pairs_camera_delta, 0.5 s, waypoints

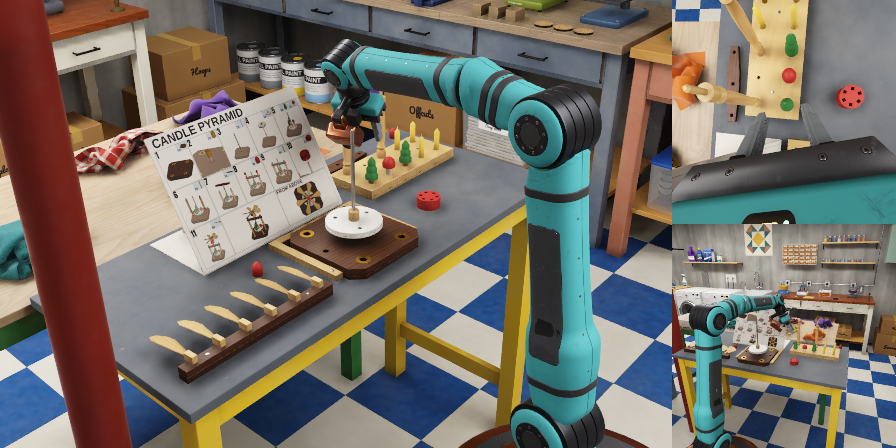R 73 -211 1909, 23 56 79, 89 20 -40, 47. Base. Camera 904, -3 -88 -48

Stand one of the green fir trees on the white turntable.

position x=+2 y=+45 z=+29 rotation rx=+0.0 ry=+1.4 rz=+0.7 | base forward=+0 left=+0 turn_left=+0.0
